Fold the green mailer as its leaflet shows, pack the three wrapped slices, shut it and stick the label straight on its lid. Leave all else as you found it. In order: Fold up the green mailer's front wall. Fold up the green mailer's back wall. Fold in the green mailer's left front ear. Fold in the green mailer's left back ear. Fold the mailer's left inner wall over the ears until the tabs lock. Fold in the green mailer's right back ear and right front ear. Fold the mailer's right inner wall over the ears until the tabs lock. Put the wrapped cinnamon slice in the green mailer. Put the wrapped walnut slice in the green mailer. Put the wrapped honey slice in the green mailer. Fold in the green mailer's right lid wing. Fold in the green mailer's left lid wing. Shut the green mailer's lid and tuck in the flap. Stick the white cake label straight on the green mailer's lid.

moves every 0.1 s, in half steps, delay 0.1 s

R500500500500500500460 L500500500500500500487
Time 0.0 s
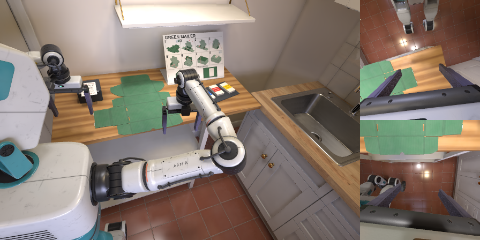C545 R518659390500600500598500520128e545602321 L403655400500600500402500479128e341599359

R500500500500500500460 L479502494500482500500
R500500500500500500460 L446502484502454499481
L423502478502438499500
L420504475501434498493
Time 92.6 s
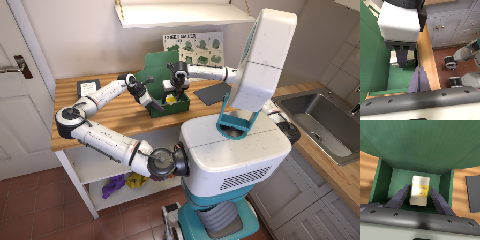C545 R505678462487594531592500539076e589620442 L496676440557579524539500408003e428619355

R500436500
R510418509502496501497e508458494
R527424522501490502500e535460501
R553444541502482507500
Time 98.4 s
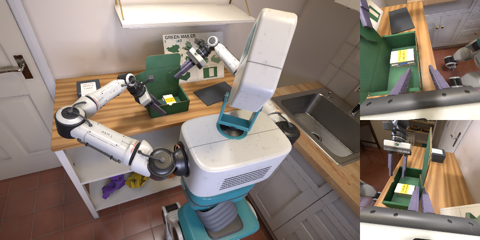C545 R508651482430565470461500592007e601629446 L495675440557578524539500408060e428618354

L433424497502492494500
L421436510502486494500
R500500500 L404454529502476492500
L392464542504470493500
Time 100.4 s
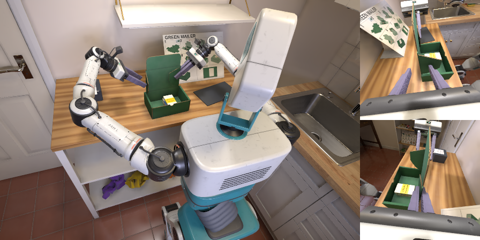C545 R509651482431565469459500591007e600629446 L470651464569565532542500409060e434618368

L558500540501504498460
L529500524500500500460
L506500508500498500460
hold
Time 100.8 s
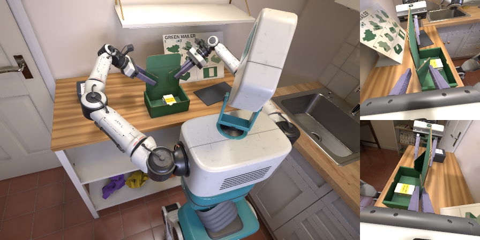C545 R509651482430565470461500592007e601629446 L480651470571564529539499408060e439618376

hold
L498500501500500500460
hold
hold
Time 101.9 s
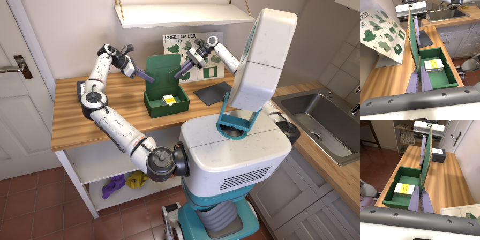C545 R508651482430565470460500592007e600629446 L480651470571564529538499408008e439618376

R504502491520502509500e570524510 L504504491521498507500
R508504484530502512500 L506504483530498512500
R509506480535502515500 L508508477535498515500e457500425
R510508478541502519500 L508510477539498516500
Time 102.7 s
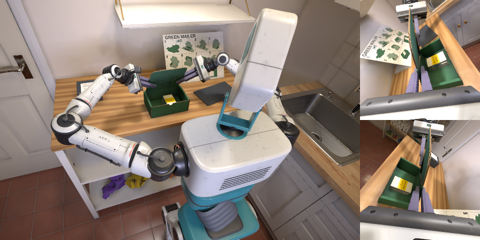C545 R512654475417556500466449579007e630642445 L483654462558556560533551421008e426621351

R507512487524500510500e543516484 L505512487523500508500
R503504495507500504500
hold
hold
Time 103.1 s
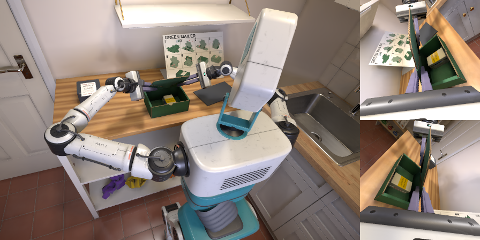C545 R513656472414550508470436570007e638646443 L484656460555550568529564429008e424625343

R500502500499500502540
R500502500499500502540 L498502499
R500502500499500502540
R500502500499500502540
R500498500499500502527
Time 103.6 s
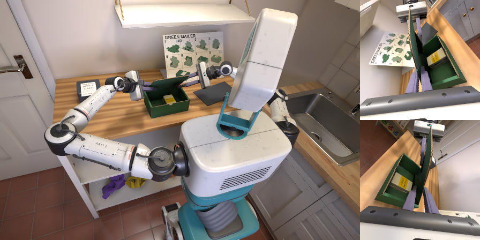C545 R513656472414550508470436570035e638646443 L484656460554550568530564429008e424625343

hold
R513490497 L500502500500500500500
R545474495
R567456495500502500506
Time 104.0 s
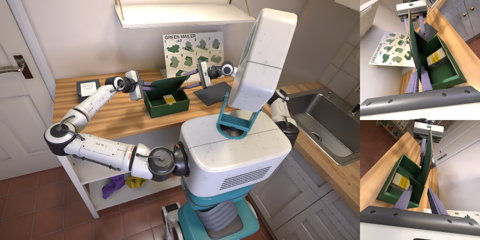C545 R515655472413550508470436571051e640646442 L484656460554550568529564429008e424625343

R569448495499502498500
R548436500494502490506
R510412511488506482500
R476404512484510475506e421408533 L501502498
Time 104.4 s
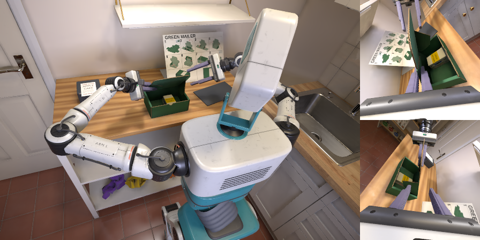C545 R528641472416554509469439573063e648640440 L484656460554550568529564429008e424625343

R454420503485512471500e402398528
R435446489487514472500e390406517
R412476473487514470500
R404496463491512473500
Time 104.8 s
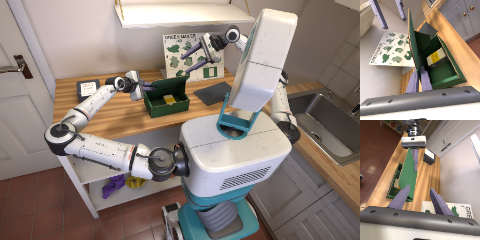C545 R516626471430571508465456582069e627620445 L484656460554550568529564429008e424625343

R416504458495508480500
R435506456497506489500
R452510453498504493500
R474520450e486494496
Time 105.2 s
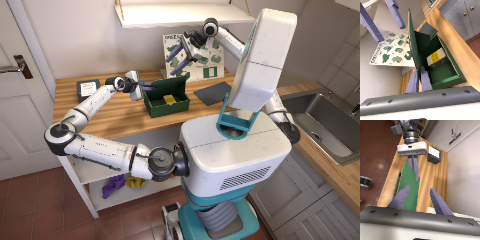C545 R499627461442581508464465586069e604609443 L484656460554550568529564429008e424625343

R501536449501500498500
R513552456492498498500
R509566471479498493503
R503570488470498488500
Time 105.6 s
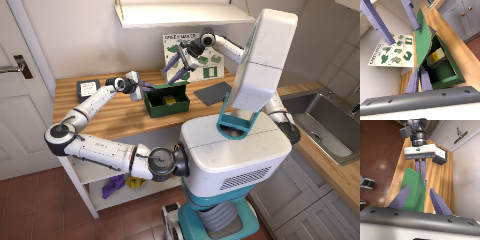C545 R499635452443582506464469588068e605611444 L484657459555550567528564429009e424625343

R496568501467498485500
R492558508467498485500
R487546511467500485500
R487534511479500493475
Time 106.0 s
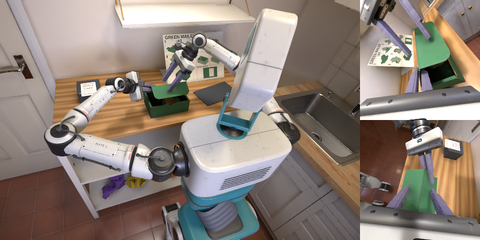C545 R498647453453587485461495592071e598617444 L484657459554551567527565429009e424625343

R489522512509500504500e507504504
R493516513530500512500
R497512512535500515500 L502498501499500498504
R498520506535500515500 L500502500506498500500
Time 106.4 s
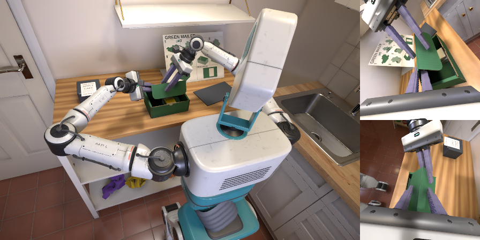C545 R496650455450586492461486591047e597619444 L484656460555550567528564429008e424625343

R502530501536500513500 L503508495519498505500
R504538493536500513500 L507512487529500508500
R505538489536500513500 L510514484530502510500
R504540491534500513500 L510516484530502510500
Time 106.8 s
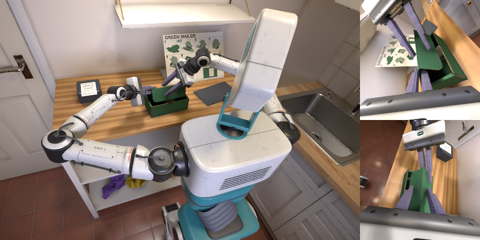C545 R497655453440579515465458584046e608621446 L484659459550541576524577442009e423627338

R504540493532500512500 L510516486532502510500
R503532495526500511500e522514502 L512512487525502508531
R502520499513498505500 L511504490512502503500
hold
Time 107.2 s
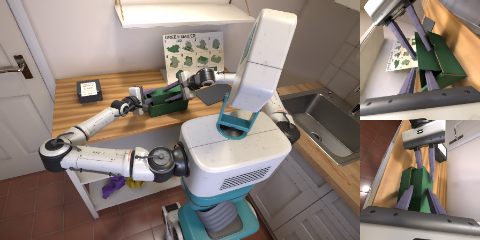C545 R498661451433568531470438572047e615625447 L485662456547529583517590459039e423631333

R499502502
L493496486
L474486456
R499502502500500500523 L460478432
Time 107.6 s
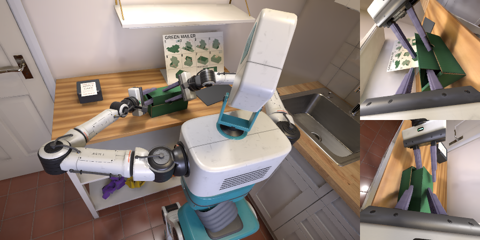C545 R498661451433568530469438572047e616625447 L484661454548529583517590459040e423632331

L456474424
R501502498492502492500 L444476444495496503496
R502498492474506479500 L418480483487484509500
R504492486461508467500 L392482511482474514500
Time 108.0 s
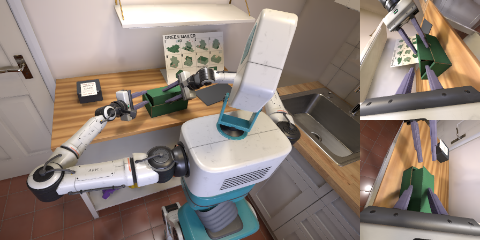C545 R498662450437572527467443575061e615624447 L472656440545532584517589457039e425633311

R505488481458508464500 L383484519479470515500
R508498477466506473500 L383488519479470515500
R507520479483502487500 L384494517479470515500
R508538486 L386506516479470517500
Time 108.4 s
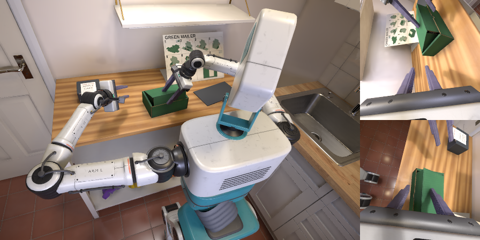C545 R499661447456589508462473589070e603618445 L447653444522549585517583448036e425632312

R504542491 L386520516479470517500
R503538495 L386528516479470515500e497488536
R501534498 L387534514479470515500e496488540
R501526498 L389532513481470518500e497488545
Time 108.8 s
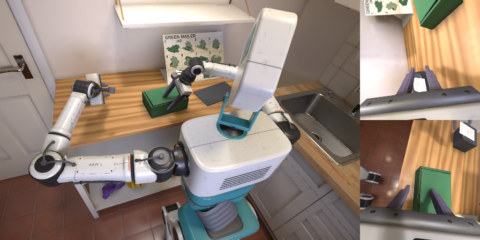C545 R500669445456589508462474589070e603622446 L421657447497563578521576439036e424630320

L389534513479470517500
R502498501497500497481 L411528510484476514500
R507476506495500497500 L455518505492488508500
R518456519490500499464
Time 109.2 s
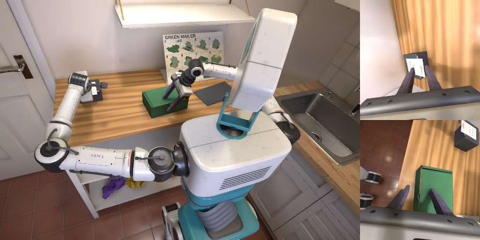C545 R501670445457590507462475589070e604623446 L401663449476571566525570434036e423628330

R532456535482500499500
R545468551476500498460e524498502 L502500501500500500500
R549472556474500497479e527498501
R551470557475500500481
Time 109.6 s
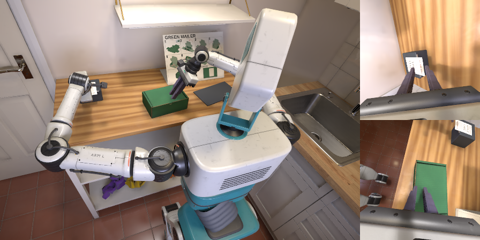C545 R508661454458590494462488592017e607622446 L400663449475571566525570434036e423628331

R550472554475500500500
R549474556474500497500
R549474558474500497500
R540478545480500499500
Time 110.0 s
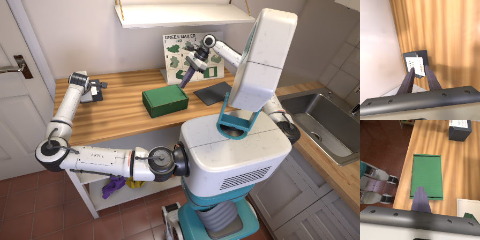C545 R520655466458588476461507592000e609622446 L400663449475571566525570434036e423628331

R521488522490500499500
hold
hold
hold
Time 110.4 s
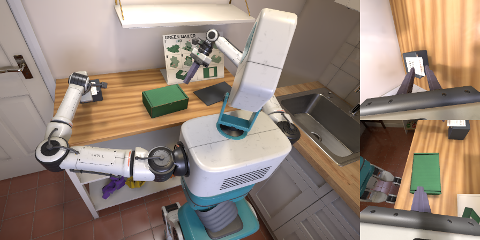C545 R523652471459586469461514591000e605621446 L400663449475571566525570434036e423628331

L495528511500498500500
L490552522
L488542532
L487518536
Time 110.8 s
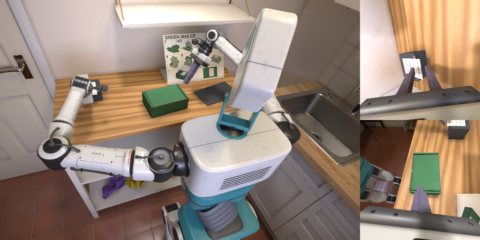C545 R523652471459586469461514591000e605621446 L399670452475571566526570434036e423629333

L492496525
L496480509
L498472501
L499474502
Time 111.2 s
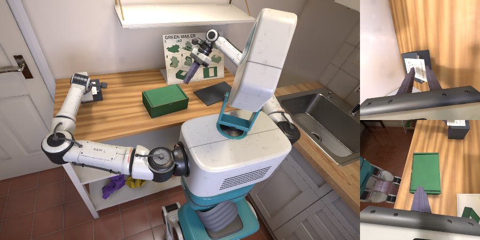C545 R523652471459586470461514591000e605620446 L397669456475571566526570434036e423629338

L499486502
hold
hold
L500500500500500500464
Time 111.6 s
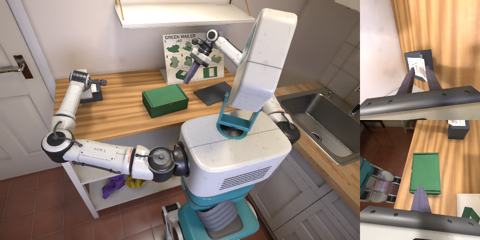C545 R523652471459586469461514591000e605620446 L397666457475571566526570434036e423628339

hold
hold
hold
hold
hold
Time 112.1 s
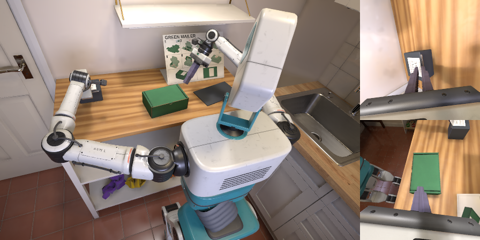C545 R523652471459586469461514591000e605621446 L397666457475571566526570434001e423628339

hold
hold
L499476504
L498452506
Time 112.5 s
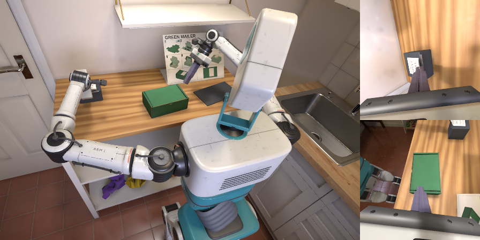C545 R523652471459586469461514591000e605621446 L397666456475572565526570433000e423628338

L498438508
L497430503e505472514
L497422503
L498420506
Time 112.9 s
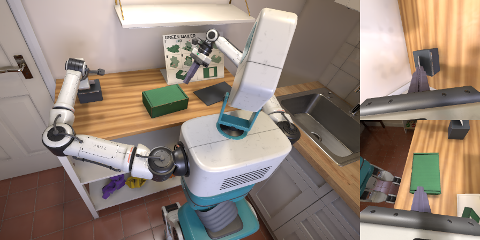C545 R523652471459586469461514591000e605620446 L397651458475571566526570434000e424624341

L501450504
L499484502
hold
hold
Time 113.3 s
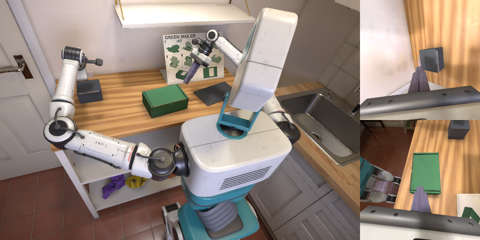C545 R523652471459586469461514591000e605620446 L396642458475571566526570434000e425620345

L500500500
hold
L531500502500498500500
L586502504500496500500
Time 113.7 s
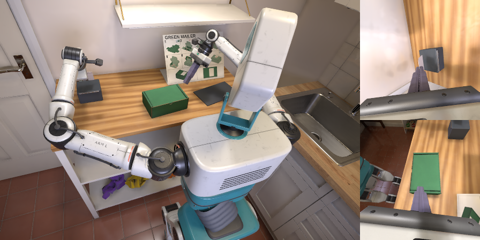C545 R523652471459586469461514591000e605620446 L397642458475571566526570434000e425620345

L625500505500496500500
L635500504500496500500
L635502506500496500500e511480530
L633502506500496500500e515476539
